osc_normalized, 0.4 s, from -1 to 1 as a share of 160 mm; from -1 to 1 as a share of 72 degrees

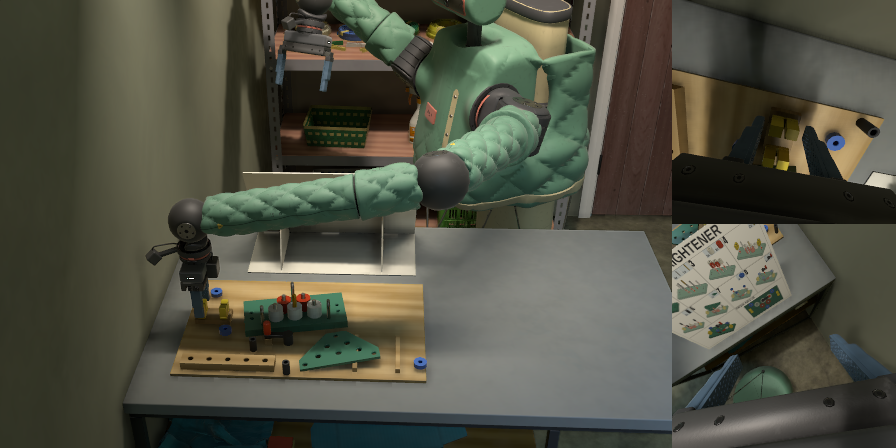R 550 -21 329, 33 27 -90, 64 -77 0, 110. L 961 349 46, -1 0 -100, -49 -87 0, 49. Base. Camera 1322 1781 1140, -36 -77 -53, -90 44 -2

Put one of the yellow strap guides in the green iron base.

[0.000, 0.000, 0.000, 0.000, 0.000, 0.000, -1.00, -0.002, -0.002, -0.017, 0.002, -0.005, -0.007, 0.48, 0.000, 0.000, 0.000]
